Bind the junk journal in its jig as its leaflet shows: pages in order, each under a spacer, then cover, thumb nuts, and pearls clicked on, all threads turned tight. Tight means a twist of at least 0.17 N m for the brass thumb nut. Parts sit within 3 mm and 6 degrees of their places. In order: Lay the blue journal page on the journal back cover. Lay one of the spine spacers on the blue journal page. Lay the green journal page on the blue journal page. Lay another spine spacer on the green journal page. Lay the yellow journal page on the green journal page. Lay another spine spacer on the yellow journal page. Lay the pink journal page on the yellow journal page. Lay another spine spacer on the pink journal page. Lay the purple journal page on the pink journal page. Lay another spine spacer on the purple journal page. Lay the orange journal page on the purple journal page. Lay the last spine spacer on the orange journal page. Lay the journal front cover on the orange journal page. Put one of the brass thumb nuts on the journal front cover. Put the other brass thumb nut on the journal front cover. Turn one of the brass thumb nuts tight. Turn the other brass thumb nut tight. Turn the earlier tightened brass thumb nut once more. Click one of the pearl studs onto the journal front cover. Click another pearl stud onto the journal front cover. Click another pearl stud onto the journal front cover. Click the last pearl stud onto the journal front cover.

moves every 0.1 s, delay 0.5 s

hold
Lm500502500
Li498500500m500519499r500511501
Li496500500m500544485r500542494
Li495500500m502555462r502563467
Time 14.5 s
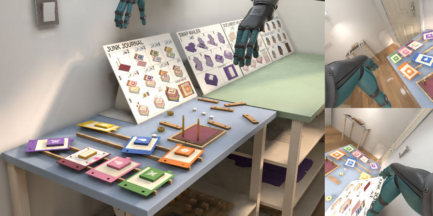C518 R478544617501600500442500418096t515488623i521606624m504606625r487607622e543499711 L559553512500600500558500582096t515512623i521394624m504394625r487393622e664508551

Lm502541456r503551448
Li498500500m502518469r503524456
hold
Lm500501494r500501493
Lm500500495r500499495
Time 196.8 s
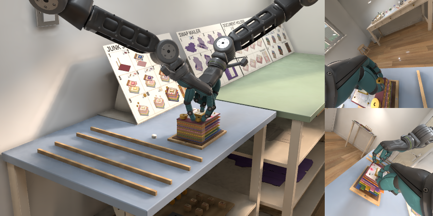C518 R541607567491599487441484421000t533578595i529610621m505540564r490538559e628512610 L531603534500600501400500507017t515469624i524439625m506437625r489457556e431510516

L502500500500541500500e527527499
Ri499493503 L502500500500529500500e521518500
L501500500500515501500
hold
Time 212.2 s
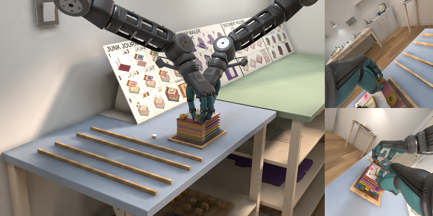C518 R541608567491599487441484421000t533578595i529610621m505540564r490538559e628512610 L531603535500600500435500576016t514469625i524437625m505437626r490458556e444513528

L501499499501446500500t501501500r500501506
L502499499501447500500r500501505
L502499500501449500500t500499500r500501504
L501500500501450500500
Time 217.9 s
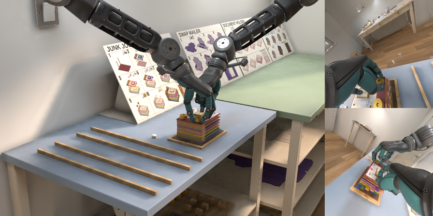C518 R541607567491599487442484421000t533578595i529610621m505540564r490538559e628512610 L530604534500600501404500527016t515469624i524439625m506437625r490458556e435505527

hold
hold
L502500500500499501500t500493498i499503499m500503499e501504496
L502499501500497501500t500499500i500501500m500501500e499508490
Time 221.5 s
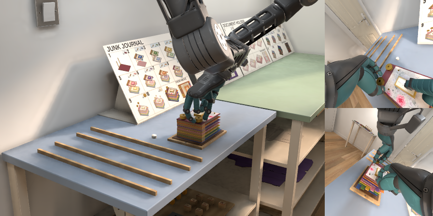C518 R541607567491599487442484421000t533578595i529610621m505540564r490538559e628512610 L530604534500600501591500542029t515475624i524431625m506431625r490460566e523538461

Ri500493502 L499500500500506500500t500496500i500505500m500504500e486507501
L500500499500510500500t500496500i500505500m500504500
L500500499500520500500t500498500i499501500m501500500
L501500500500531499500t501492498i499502499m500501499r500500499
L500501500500542499500t501488496i499505498m500504498r500500497
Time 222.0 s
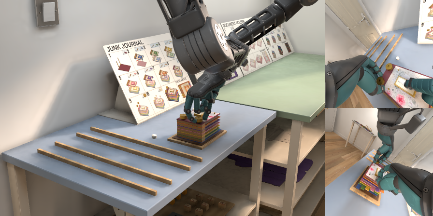C518 R541607567491599487442484421000t533578595i528610621m505540564r490538559e628512610 L530604534500600500591500541023t515472624i524434625m506434625r490460566e522538461

L500501500500549500500t501487495i499507497m500506497
L499500500501553500500t501486496i499509498m500508498r500500497
L499500500501554500500m500507498r500500497
L499500500500554499500e434497491
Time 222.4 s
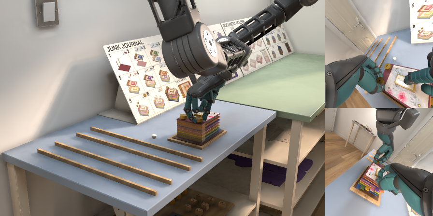C518 R541607567491599487441484421000t533578595i529610621m505540564r490538559e628512610 L530604534500600500597500526019t515470625i524437626m506436626r490460566e516541460

L500500500500554499500i499507498r500500497
L500500500500554499500
L500500499500554499500r500499497e435487510
L500500500500554499500
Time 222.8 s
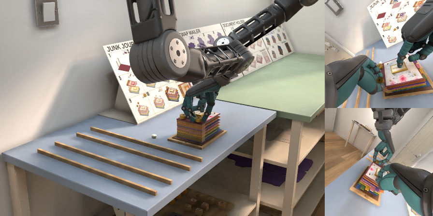C518 R541607567491599487441484421000t533578595i529610621m505540564r490538559e628512610 L530604534500600500592500461016t515468624i524437625m506437625r490460563e498543453

L500500500500554499500
L500500500500554499500t500486496r500499499e444481537
L500500500500554499500
L500500500499551499500
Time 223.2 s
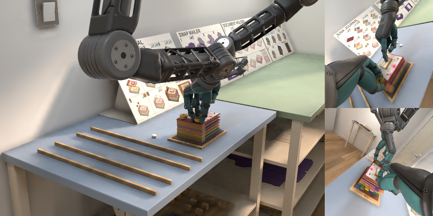C518 R541607567491599487441484421000t533578595i529610621m505540564r490538559e628512610 L530604535500600500539500408016t515469624i524438626m506438625r490460559e472541451

L501500500499548499500r500499499
Ri499493503 L501500500499547499500
L501500500499548499500
L501500500499544499500
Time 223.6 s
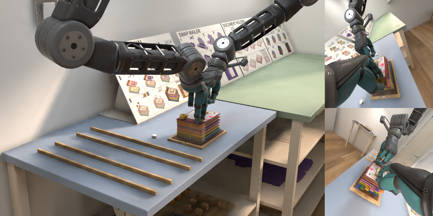C518 R541607567491599487441484421000t533578595i529610621m505540564r490538559e628512610 L530604535499600501464500407016t515469624i524438626m506437625r490459557e448534461

L501500500499539500500
Ri498494502 L500500500499535500500e521454585
L500501501499534501500e524466562
L500501500499533501500e520489532
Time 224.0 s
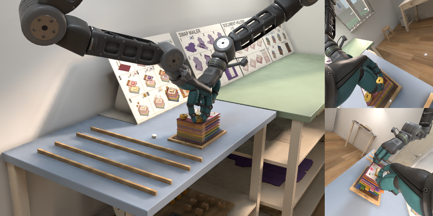C518 R541607567491599487441484421000t533578595i529610621m505540564r490538559e628512610 L530604535500600501412500452016t514469624i524438626m506437625r490457556e432524487

Ri499493502 L501500499499533500500e513509507
L501500499499533500500e511521495
L501500499499531500500e512523493
L501500499499526500500e513520496
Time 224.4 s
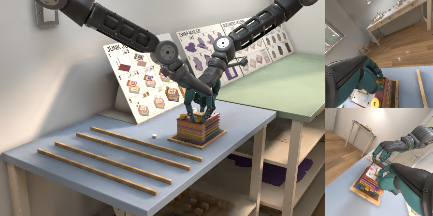C518 R541607567491599487442484421000t533578595i529610622m505540564r490538559e628512610 L531604535500600501400500508016t514469624i524439626m506437625r490457556e433506524

L500500499500516500500
hold
Ri500492502
hold
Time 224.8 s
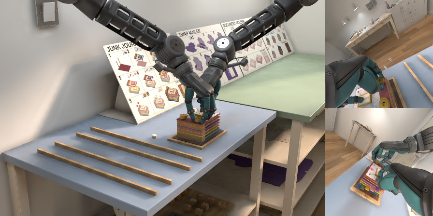C518 R541607567491599487442484420000t533578595i528610621m505540564r490538559e628512610 L531604534500600500414500552016t515469624i525438626m506437625r490457556e439506531

hold
Ri499492503
Ri499491503
hold
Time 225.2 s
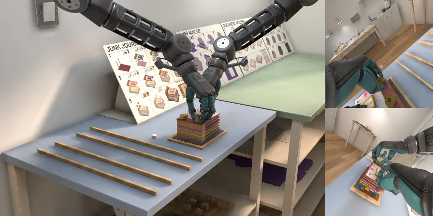C518 R541608567491599487442484420000t533578595i528610621m505540564r490538559e628512610 L531604535500600500430500571016t515469624i525438626m506437625r490457556e443511530

Ri499492503
hold
Lt501493498i499503499m500503499e500504497
L500500499499499500500t499500500i500501500m500501500
L500500499499492500500t500502500i500498500m500498500e494510484
L500500500500480500500t500503500i500495500m500495500
L500501499501467500500t500506500i500492500m500493500r500501502
L500500500501455500500t501505500i499494500r500501505
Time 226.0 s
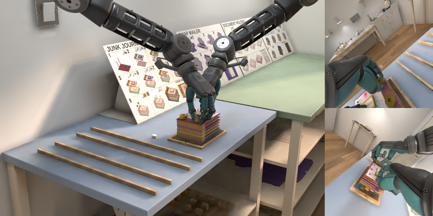C518 R541607567491599487441484421000t533578595i529610621m505540564r490538559e628512610 L531604535500600500430500571016t515469624i525438626m506437625r490457556e443511530

Ri500492503 L500500500500449500500t501503500m500498500r500501506
L500499499500448500500i499500500r500501506e486523430
L502499500500449500500t500499500r500501505
L501500499501450500500r500501504
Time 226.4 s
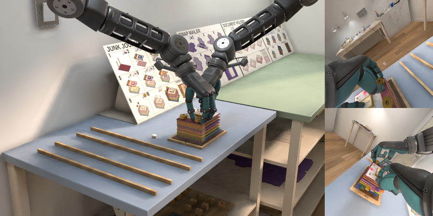C518 R541607567491599487441484421000t533578595i529610621m505540564r490538559e628512610 L531604534500600500418500557023t514472625i524435626m506434625r490457556e440514524

Ri499492503 L500500500501452500500
L499501500501453500500
Ri499492502 L499501500501452501500
Ri499493502 L500501500501450501500e552517435
